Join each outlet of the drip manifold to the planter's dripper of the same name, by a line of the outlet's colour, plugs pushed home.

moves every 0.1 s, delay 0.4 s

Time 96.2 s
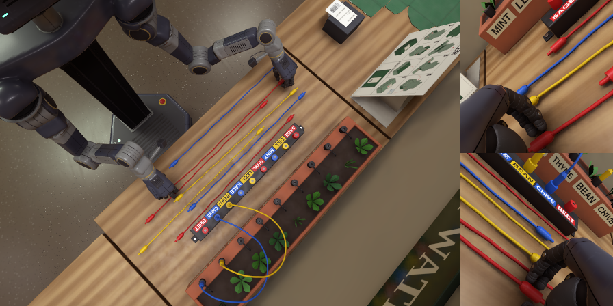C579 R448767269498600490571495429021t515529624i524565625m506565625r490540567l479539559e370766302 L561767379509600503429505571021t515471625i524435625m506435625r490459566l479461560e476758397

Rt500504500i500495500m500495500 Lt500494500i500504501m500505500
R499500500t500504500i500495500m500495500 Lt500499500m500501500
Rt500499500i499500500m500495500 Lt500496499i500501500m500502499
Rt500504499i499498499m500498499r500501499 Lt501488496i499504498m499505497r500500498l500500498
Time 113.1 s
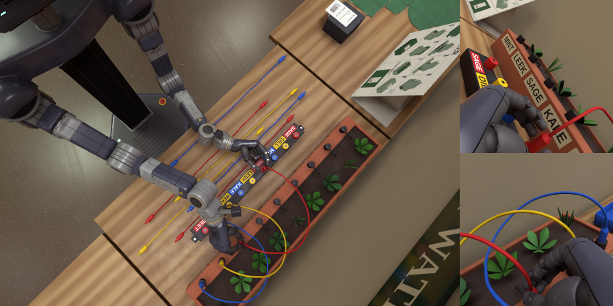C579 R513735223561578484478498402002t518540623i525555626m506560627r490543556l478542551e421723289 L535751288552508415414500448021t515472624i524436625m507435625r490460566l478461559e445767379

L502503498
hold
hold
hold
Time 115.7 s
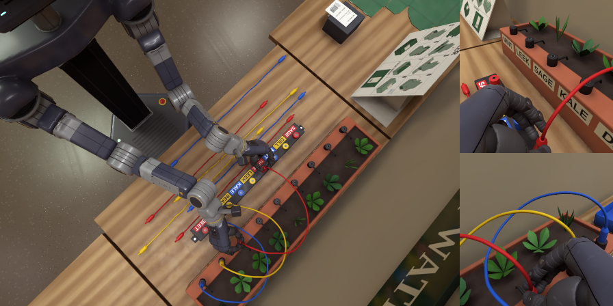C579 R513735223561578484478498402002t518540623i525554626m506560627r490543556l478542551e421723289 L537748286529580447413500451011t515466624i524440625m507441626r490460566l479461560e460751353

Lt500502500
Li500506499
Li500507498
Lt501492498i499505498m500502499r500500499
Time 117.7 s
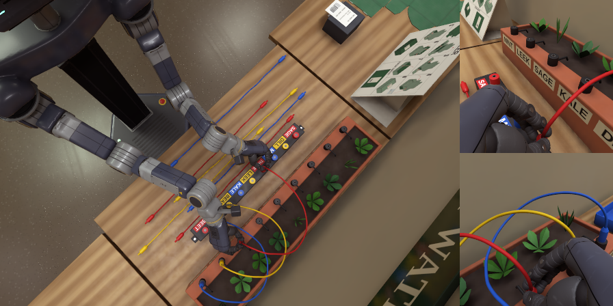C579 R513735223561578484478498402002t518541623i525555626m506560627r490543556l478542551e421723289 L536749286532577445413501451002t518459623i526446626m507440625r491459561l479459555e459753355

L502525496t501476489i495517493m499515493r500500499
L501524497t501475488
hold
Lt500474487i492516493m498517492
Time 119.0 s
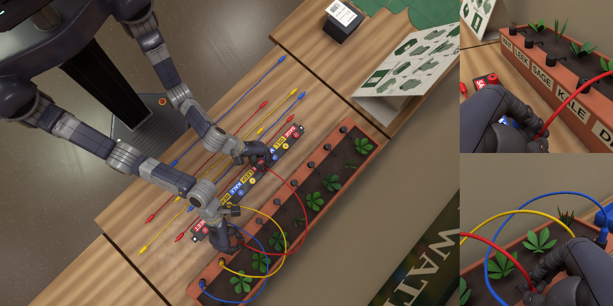C579 R513735223561578485478498402001t518541623i525554626m507560627r490543556l478542551e421722289 L536749285531578445413501452000t516458622i522446626m506439626r490458558l478459553e459752354

R466454508498498500500t499493501i500505500m500503501r500500502l500500502 L493451526499505495500t499506501i500496500r500500502l500500502
R460461508495495502500t500498500i500501500r500500502l500500501 L496455529499512490500t500501500
R458472507492491504500r500500502 L500462530499519486500i500501500
R456484507490487506500t500501500r500500502e479525490 L504467533502522484500r500501501
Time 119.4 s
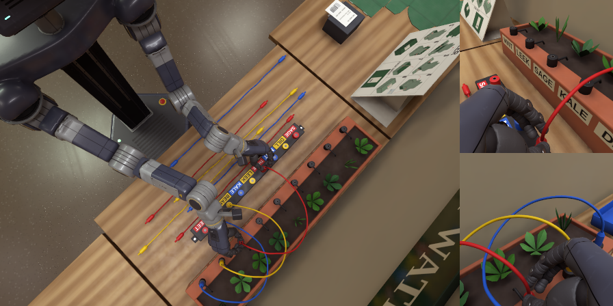C579 R510728223559580487478500402016t515532624i524563625m507563625r490541562l479540558e421723288 L536744288529580447412500452017t515468624i524436626m506436625r490459564l479461558e461751353

R454492509488485508500t500501500 L505471536506522483500m500501500
R451500510487484509500 L506477541510521483500
R449506510487483511500 L506485545513520485500
R449512510488483512500 L506496546517519488500
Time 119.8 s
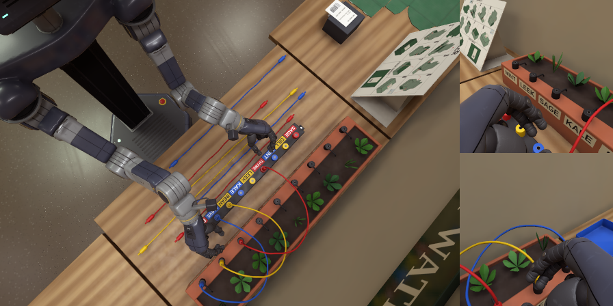C579 R492713226557581485488490401022t515528624i524565625m507565625r490541565l478539559e414731286 L535724301530574440405515472022t515472624i524434625m506435626r490459565l479461559e464754361

R451516511489483513500 L506507545520518491500
R454520511490484515500 L504515541522517494500
R456523510492485516500 L503521537523516497500
R459525509495485517500 L502525533524516499500
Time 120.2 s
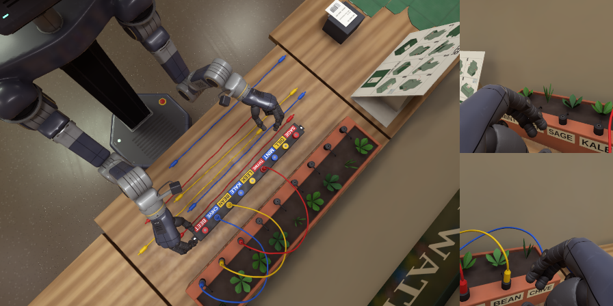C579 R470713231549585482515472405021t515529624i524565625m507565625r490541566l479539559e401745284 L539715319529577443408539506021t515472624i524435625m506435625r490460566l479461560e471756371

R463527508498486518500 L501528529524516502500
R467530508501487520500 L501531525524515504500
R470534508503488521500 L501534522522514505500
R474542507504490519500 L500541519518512506500
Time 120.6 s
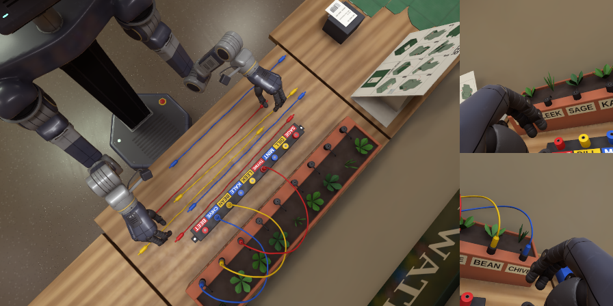C579 R450723236533592480544466417021t515529624i524565625m507565625r490541566l479539559e388754285 L541723338524590465418538543021t515472624i524435625m506436625r490460566l479461560e476755380

R478548506505492515500 L499546517513509505500
R485542504504496508500 L498539511507505503500
R492530502 L497528506
R497516501 L498515502
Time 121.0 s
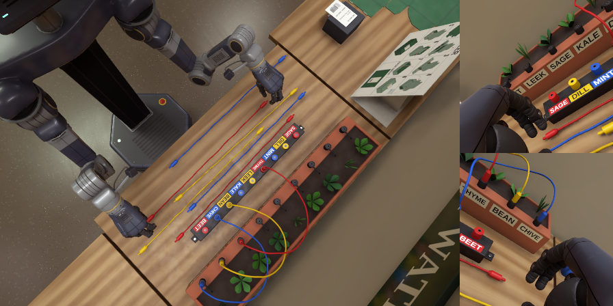C579 R435737239508599486567484427021t515529624i524565625m507565625r490541566l479539559e380758287 L542738350514599494429514569021t515472624i524435625m506436625r490460566l479461560e478755386

hold
hold
hold
R499500501
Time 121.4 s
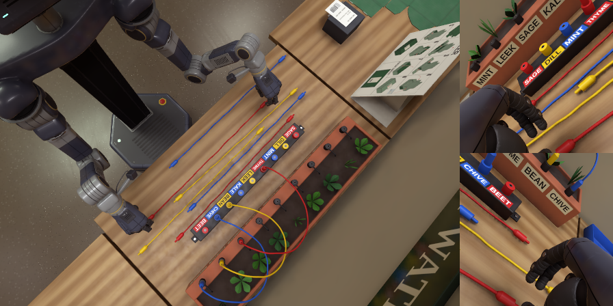C579 R429754241498600491572495430021t515529624i524565625m507565625r490541566l479539559e374764295 L541754354509600502434504575021t515472624i524435625m506436625r490460566l479461560e471760389

hold
L498498501
L497497502
hold
hold
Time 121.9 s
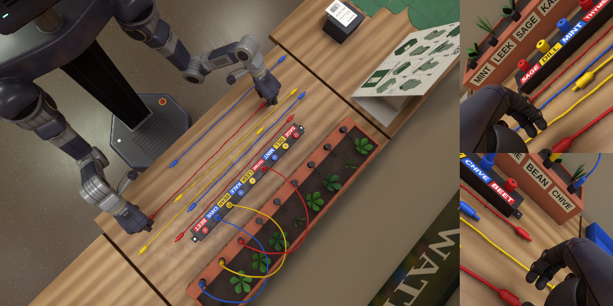C579 R429754241498600491571495430021t515529624i524565625m507565625r490541566l479539559e374764295 L541754354510600502434505575021t515472624i524435625m506436625r490460566l479461560e471760389

hold
R501510500 L500511499500498499500
R503521500 L501522498500496499500
R503523500499501501500 L501523498500496500500
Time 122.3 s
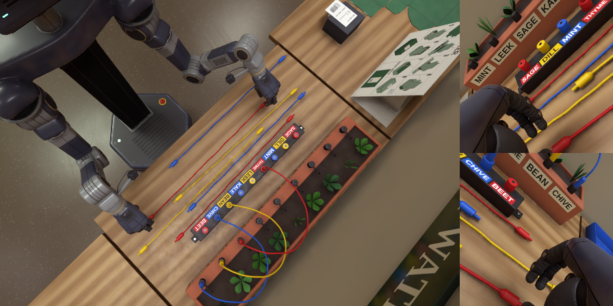C579 R429754241498600490571495430021t515529624i524565625m507565625r490541566l479539559e374764295 L540754354510600502434505575021t515472624i524435625m506436625r490460566l479461560e471760389

R502520500 L501520499499496500500
R501515501 L500516499
R499511501 L499511500
R499507500 L499506501
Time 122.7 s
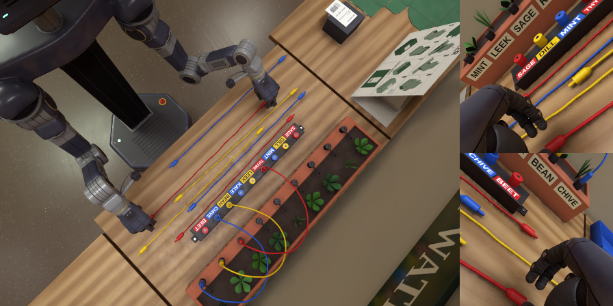C579 R430761241497599490571495430021t515529624i524565625m507565625r490541566l479539559e372766300 L541761354510599503430505572021t515472624i524435625m506436625r490460566l479461560e466763389

R499504500 L499504501
hold
hold
Rt500503500i500496500m500495500 Lt500497500i500505500m500505500
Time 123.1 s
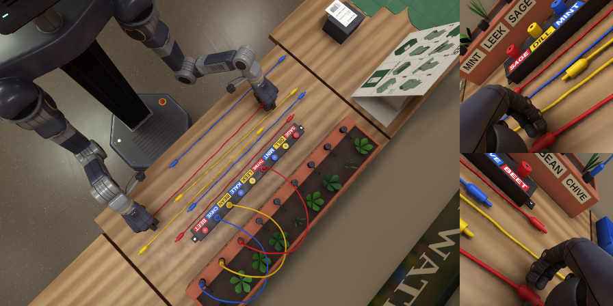C579 R431767241497599490571495430021t515529624i524565625m507565625r490541566l479539559e370767303 L541767353510600502429506570021t515472624i524435625m506436625r490460566l479461560e463765390

Rt500504500i500495500 Lt500496500
Ri500495500m500494500 Li500506500m500505500
Rt500504500i500495500m500494500 Lt500496500i500506500m500506500
Rt500504500i500495500m500494500 Lt500496500i500506500m500505500
Rt500499500i500495500m500500499 Lt500499500i500503500m500501500
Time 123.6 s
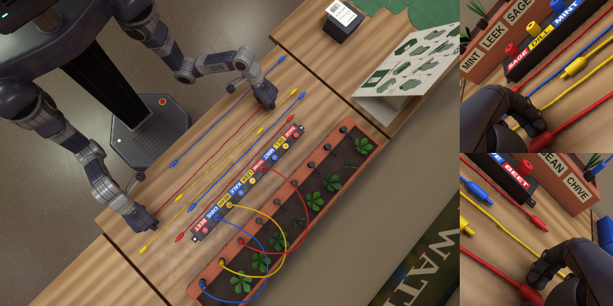C579 R431767241497599490571495430019t515530624i524563625m507563626r490541566l479539559e370767303 L541767354510599502429506570019t515471624i524437626m506438626r490460566l479461560e462765390

Rt501505498i499498499m499497498 Lt501492498i499504498m500503498r500500499l500500499
R499501501t501513496i498495498m499494497r500500498l500500498 Lt502484495i498506497m500506496r500500497l500500497
Rt502521493i498493497m499491496r500500497l501500497 Lt502479492i498509496m500509495l501500497
Rt503521493i498492497m500491496 Lr500500497
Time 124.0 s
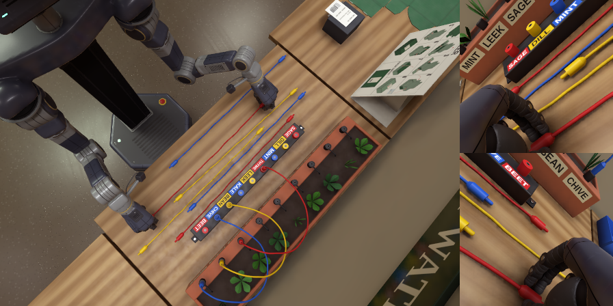C579 R431767241497599490571495430012t515532625i524558626m507558626r490541566l479539559e370767303 L541767353510599502429506570012t515469625i525442626m506443626r490460566l479461560e462765390

Ri498491496m500490495r500500497l501501497 Lt502480493i498510496m499509496r500500497l501499498
Rr500500497 Ll500500498
Rm499490496l500500498 Lr500500497l500500498
Rt502520493i499491497r500500497l500500498 Lr500500497l500500498
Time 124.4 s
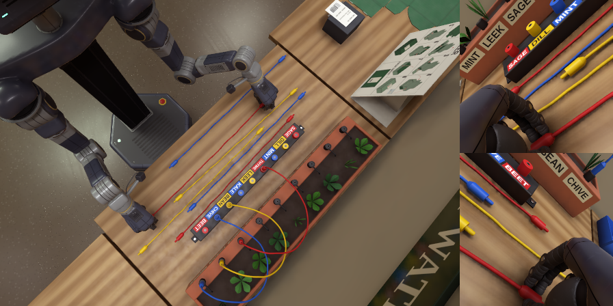C579 R431767241497599490571495430009t514533624i524558625m506557625r490541563l479539557e370767303 L541767354510599502429506570009t515467624i524443625m507443625r490460563l479460557e462765390

hold
R500498500r500501497l500501498 L499498500r500499498l500499498
R500489501 L499487499
R501477501 L499473497500500499500
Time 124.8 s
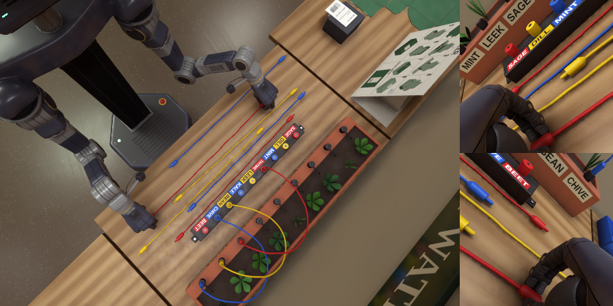C579 R431767241497599490571495430009t515533624i523558625m507557625r490540560l479540555e370767303 L541767353510599502429506570009t515467624i524443625m506444625r490460560l479460555e462765390

R503463502500501498500r499501499l500501498 L497458494499498499500r500499499l500499498
R504453502499503495500 L496446492498496499500
R504449501498507489500e515486476 L497440489495492497500
R504449501498510484500r500501499 L497440487491487496500r499499499
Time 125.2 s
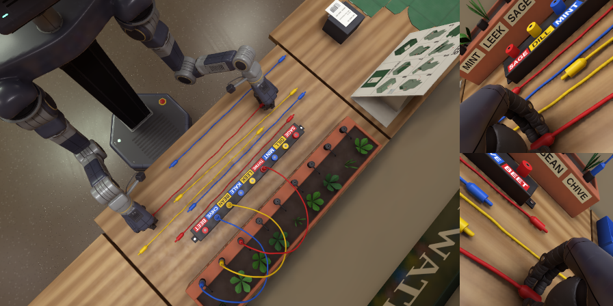C579 R431764241497599490571495430009t515533624i524558625m507557625r490541557l478541552e372766300 L541763353510599502429506570009t515467624i524443625m506443625r490459558l478459552e466763389

R503452499497512480500 L497444486488483495500
R504455498498514477500 L498447485486480494500
R506457496499515476500 L500449481484480494500
R508456494500515476500 L502451477483481495500
